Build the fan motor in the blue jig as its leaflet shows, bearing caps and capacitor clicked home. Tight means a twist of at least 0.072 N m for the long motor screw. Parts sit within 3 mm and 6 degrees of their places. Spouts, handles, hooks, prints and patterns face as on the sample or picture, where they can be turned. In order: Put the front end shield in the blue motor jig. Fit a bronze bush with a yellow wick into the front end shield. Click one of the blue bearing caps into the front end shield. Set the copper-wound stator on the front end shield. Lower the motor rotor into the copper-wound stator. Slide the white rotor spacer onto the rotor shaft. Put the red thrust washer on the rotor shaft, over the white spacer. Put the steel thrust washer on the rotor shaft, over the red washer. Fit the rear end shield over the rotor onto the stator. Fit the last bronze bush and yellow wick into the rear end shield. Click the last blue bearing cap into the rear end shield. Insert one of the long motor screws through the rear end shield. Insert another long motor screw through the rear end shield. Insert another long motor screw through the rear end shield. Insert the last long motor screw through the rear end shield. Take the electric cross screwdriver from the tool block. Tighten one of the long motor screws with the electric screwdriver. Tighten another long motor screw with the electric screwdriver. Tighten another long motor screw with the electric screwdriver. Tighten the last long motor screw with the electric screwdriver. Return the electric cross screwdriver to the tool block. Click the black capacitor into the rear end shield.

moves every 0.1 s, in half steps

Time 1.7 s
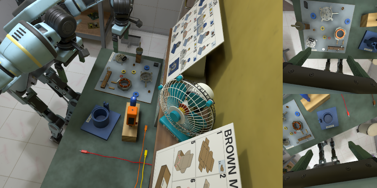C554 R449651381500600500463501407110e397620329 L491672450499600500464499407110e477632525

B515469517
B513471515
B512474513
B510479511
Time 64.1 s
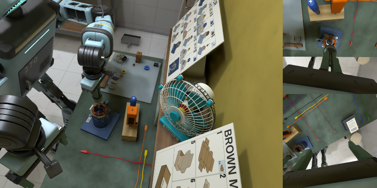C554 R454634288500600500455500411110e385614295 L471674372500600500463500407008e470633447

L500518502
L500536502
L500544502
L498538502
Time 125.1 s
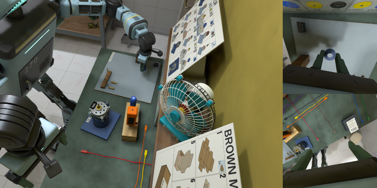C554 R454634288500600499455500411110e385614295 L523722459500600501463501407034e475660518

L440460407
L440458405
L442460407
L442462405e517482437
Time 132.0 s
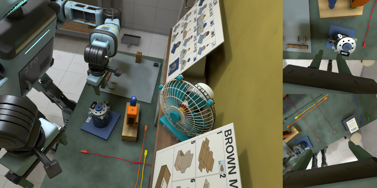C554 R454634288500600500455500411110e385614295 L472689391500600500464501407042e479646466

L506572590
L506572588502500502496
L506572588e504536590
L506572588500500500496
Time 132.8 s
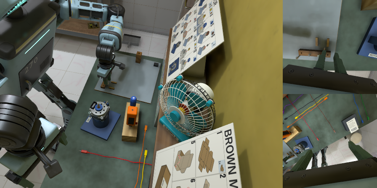C554 R454634288500600500455500411110e385614295 L474720428500600500464501407025e479663504

L501534528
L500520510
hold
hold
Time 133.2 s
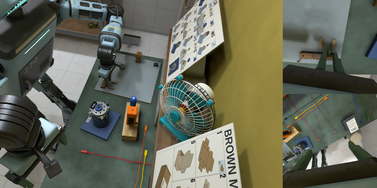C554 R454634288500600500455500411110e385614295 L474725432500600500464501407019e477666508

hold
L502510500
L502520500
L500520500
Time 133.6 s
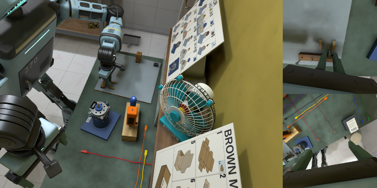C554 R454634288500600500455500411110e385614295 L475728432500600501464501407019e477667508

L500512500
hold
hold
L500500500500500500490
hold
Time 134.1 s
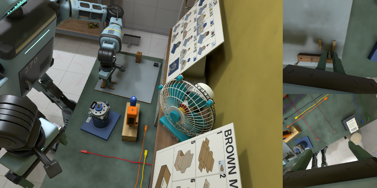C554 R454634288500600499455500411110e385614295 L475729432500600501464501407019e477668508

hold
L500500500500500500497
hold
hold
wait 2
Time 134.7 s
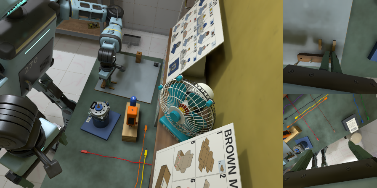C554 R454634288500600500455500411110e385614295 L475729432500600501464501407008e477668508

L500488500e504486498
L500474500
L500468500
L500470496
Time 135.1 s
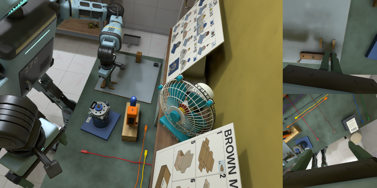C554 R454634288500600500455500411110e386614295 L475724432501600500464501407008e478664508

L503472484502492500500
L506472466500484502500
L509464438500476500500
L512456416500466500500
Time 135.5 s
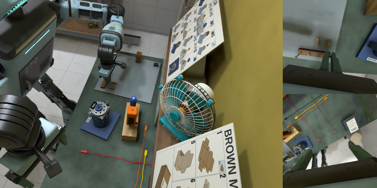C554 R454634288500600499455500411110e386614295 L476717424500600501474501403008e480662501

L513450402500462500500
L513450400500462500500e505472400
L513450398498462498500e499468400
L513450396498462498500e491470399
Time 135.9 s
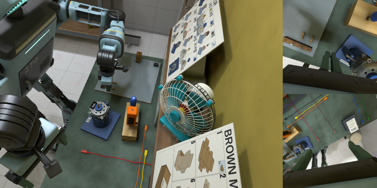C554 R454634288501600499455500411110e385614295 L479706402500600501503501400008e481656479

L513454400500462500500e483472399
L513454400498462500500e477470403
L512466416498466498500
L509478434498472498500
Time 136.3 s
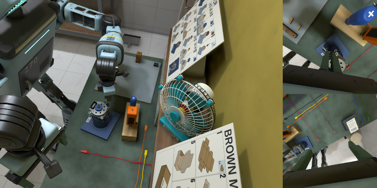C554 R454634288500600499455500411110e385614295 L482697381500600501531500405008e476651458

L506494462498482500500
L505506486
hold
L500502500500500498500
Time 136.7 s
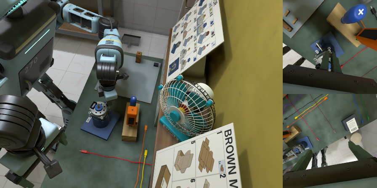C554 R454634288500600499455500411110e385614295 L483696377500600500539500408008e474650453

hold
hold
L500504502
L500508502
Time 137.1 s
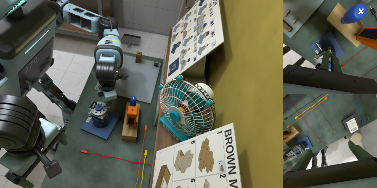C554 R454634288500600500455500411110e385614295 L483697376501600500539500408008e474650453

L498512502
L498512500
L500508500
hold
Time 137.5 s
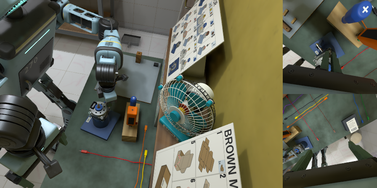C554 R454634288500600500455500411110e385614295 L482699377501600500539500408008e474652453

hold
L500514500
L500526500
L500526500
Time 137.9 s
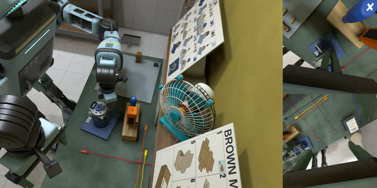C554 R454634288500600500455500411110e385614295 L482702377501600500539500408008e474653453

L500516500
L500508502
hold
L500502500
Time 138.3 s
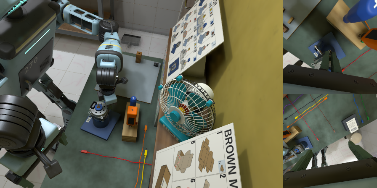C554 R454634288500600500455500411110e385614295 L483704377501600500539500408008e474655453

hold
L500502500500500502507
hold
L500500500500500500500
